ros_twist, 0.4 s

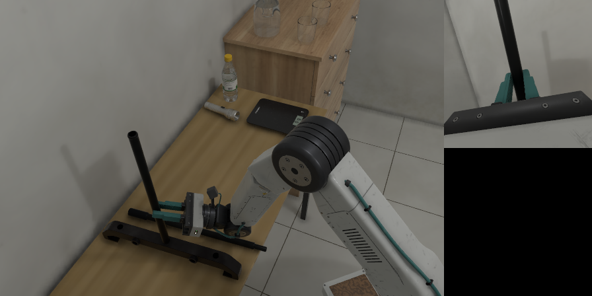R 705 -530 231, 91 -27 31, -29 -96 0, 21. Camera 680 130 1079, -17 -68 -71, -95 31 -7

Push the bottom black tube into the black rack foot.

twist: {linear: {x: 0.000, y: 0.000, z: -0.002}, angular: {x: 0.00, y: 0.00, z: 0.00}}
gripper: {position: 0.061}
